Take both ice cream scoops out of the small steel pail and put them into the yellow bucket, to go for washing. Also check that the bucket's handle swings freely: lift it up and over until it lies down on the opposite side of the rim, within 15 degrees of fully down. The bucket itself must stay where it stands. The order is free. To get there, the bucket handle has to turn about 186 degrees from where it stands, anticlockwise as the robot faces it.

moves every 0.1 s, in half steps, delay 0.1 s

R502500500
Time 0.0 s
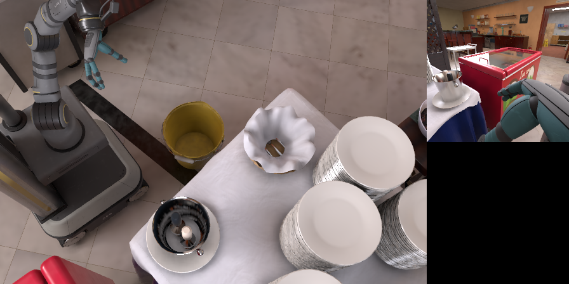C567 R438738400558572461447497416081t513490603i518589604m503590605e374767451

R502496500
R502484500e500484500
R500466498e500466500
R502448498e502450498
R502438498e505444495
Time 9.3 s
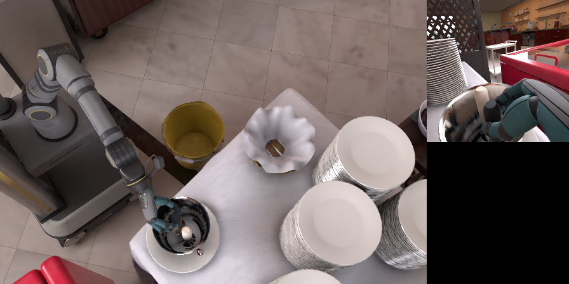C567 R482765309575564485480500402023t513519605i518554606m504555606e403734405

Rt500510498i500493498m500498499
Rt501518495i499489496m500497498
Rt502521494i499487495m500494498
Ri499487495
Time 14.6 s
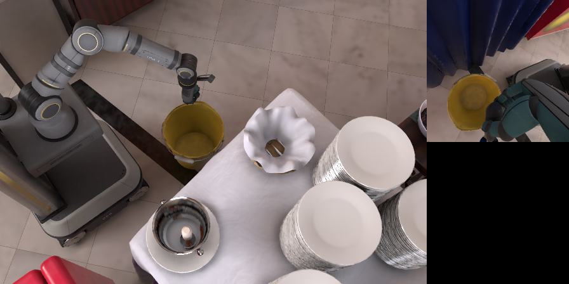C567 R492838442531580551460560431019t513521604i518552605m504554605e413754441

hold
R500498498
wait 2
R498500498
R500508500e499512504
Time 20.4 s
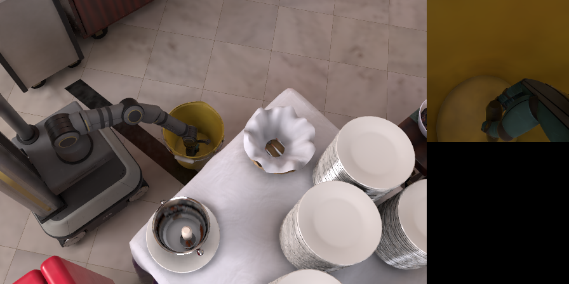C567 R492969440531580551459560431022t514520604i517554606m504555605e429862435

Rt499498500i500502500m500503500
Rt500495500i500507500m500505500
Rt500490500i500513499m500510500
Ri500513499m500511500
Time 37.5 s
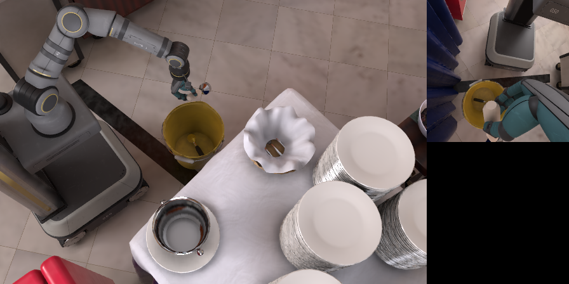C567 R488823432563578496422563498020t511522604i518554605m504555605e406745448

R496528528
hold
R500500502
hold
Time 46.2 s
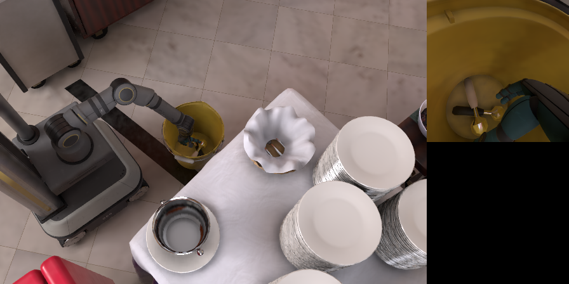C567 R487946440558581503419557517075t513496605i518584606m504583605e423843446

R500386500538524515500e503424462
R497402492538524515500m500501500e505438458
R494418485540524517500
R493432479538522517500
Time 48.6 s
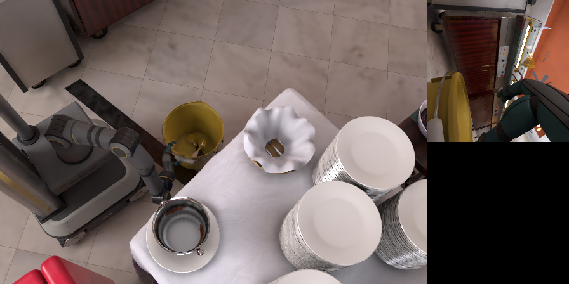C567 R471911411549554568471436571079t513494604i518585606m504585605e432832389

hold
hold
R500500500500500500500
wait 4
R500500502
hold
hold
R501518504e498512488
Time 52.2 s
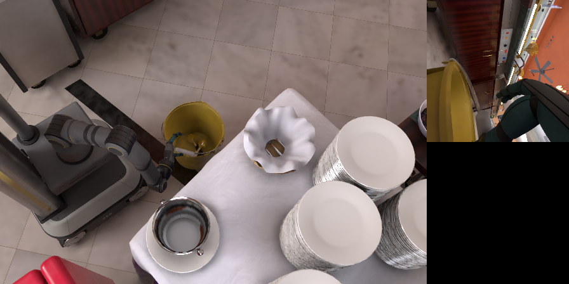C567 R475910422558560556486440579075t513496605i518583606m504584605e429824389

R523448574474528501500t500514501i500493501m500496500
R522456578472526500500t500506501i500498501m500499501
R520462579470526500500t500506500i500497501m500498500
R520468577468524500500t500501500i499500500m500500501
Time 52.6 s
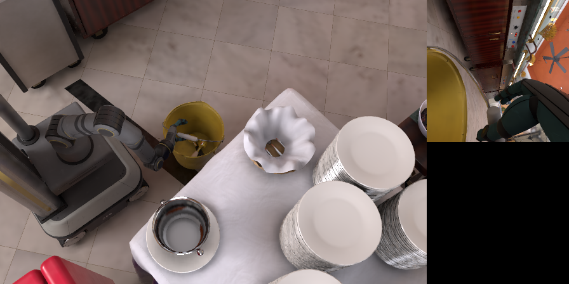C567 R480900434565567535501453588054t513511607i518575607m504580606e421808400

R519476573466522500500t500503500i500498500m500499500
R517486569466520502500t500499500i500501500m500501500
R516498565466516502500t500502499i500498500m500497499
R514510562465514504500t500505499i500496500
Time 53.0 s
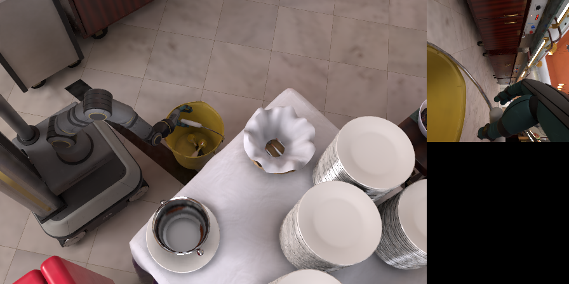C567 R483896446568572511514472595052t513513607i517574608m504579606e413799410

R514520560465512505500t500506499i500495500m500497500
R512530562465512507500t500506498i500495499m500496500
R511534568467508508500t500491498i500500498m500494500
R512536574468506510500m500496500e489528601
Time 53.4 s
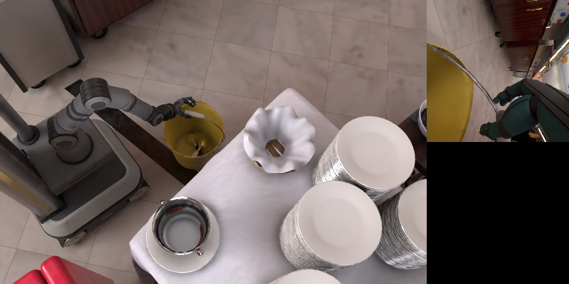C567 R486900457566574488523495597040t513519605i517568607m504575605e411800422

R516538579470506510500e480542620
R518542581470506510500m500499500e476554622
R518548575473504509500e482564603
R516554565477502509500e494568580
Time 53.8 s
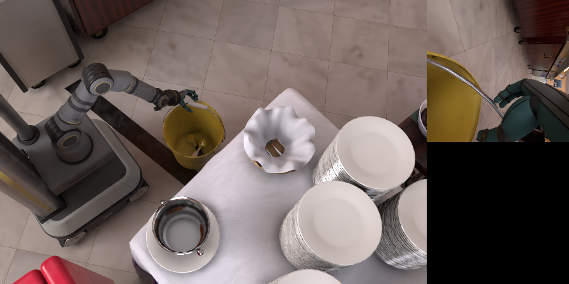C567 R488907469561575474526513596051t513508604i517571606m504572605e409805438

R514556546481502506500e502564559
R510554532485502504500e509558541
R508552519e508550531
R504548513e507544523
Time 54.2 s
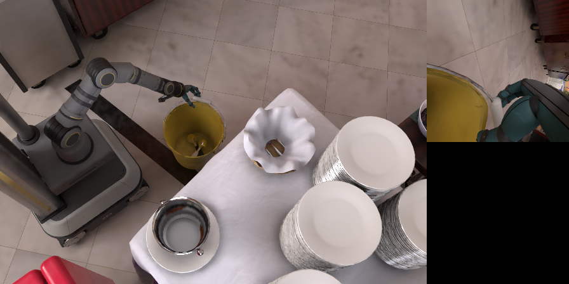C567 R490916478557574463526526593051t513508604i517571606m504572605e409817449

R503542506e506536519
R502538502e504532515
R500534500e504528513
R500530500i500500499e503526510
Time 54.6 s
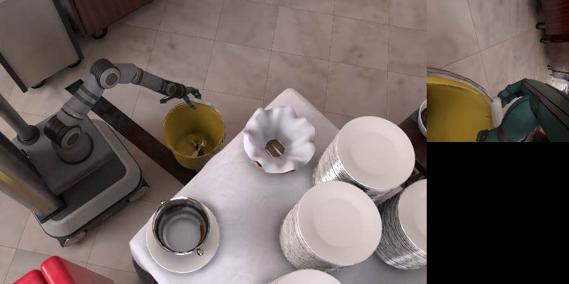C567 R491924480556573462526528592051t513507604i517571606m504571605e410823453

R500520500e501516506
Re499508504
hold
hold
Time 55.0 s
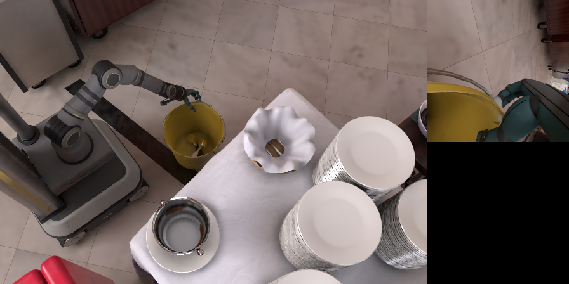C567 R491929480557573462526527593052t513508604i518572605m504572605e411827454

Ri501499500
hold
R505500511500500502500m499499499
R507498521i500499500m499498499
R509484525i499499501m500499500
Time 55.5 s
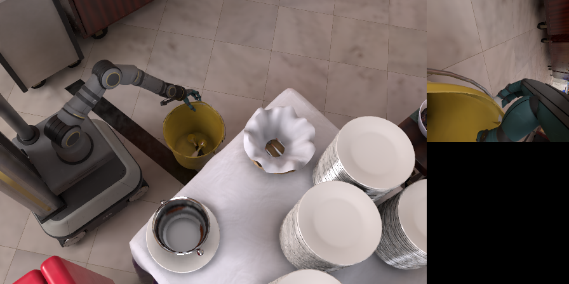C567 R491929480556573462526528593051t513507604i518571605m504571605e411827454

R505462521
R501432510m500501500
R492410497t500498500i500502500m500503500
R478396481t500492500i500508499m500508500
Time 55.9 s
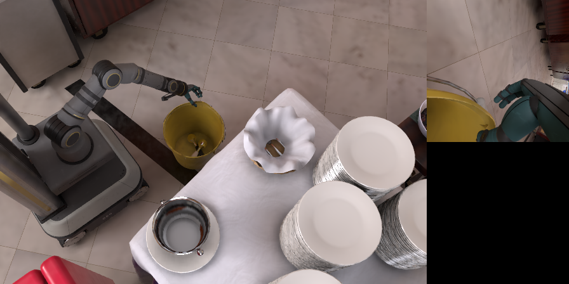C567 R492921484556574462526528593051t513507604i518571606m503571605e410821452

R464392465t500487500i500514499m500513500
R452394453t500484499i500513500m500516500
R445394446
R443398444i500505499
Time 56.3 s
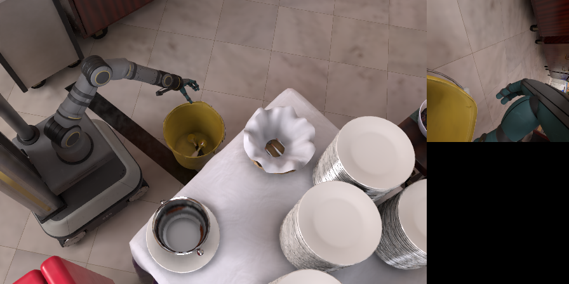C567 R486902478556574463526527593081t513493604i518586605m503586605e402804443

R445406446
R455424456
R468444470
R482468482
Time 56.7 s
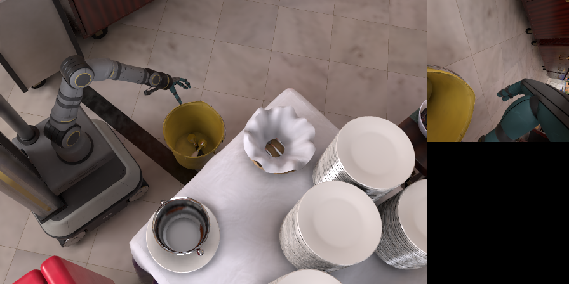C567 R477887469556574463526527593081t513489603i518587605m503590605e392792433

hold
hold
hold
R500500500
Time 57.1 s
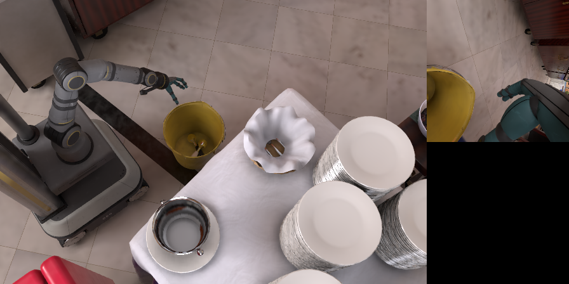C567 R475884468556574462526528593081t513489603i518587605m503590605e391791431

hold
hold
hold
hold
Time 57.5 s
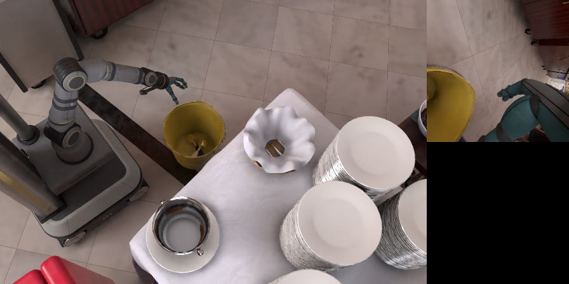C567 R475884468556574462526528593081t513489603i518587605m503590605e391791431

hold
hold
hold
hold
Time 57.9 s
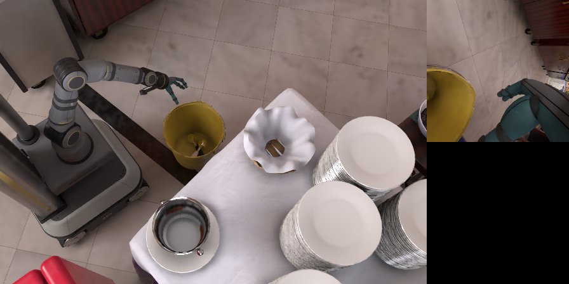C567 R475884468556574462526528593081t513489603i518587605m503590605e391791431

done
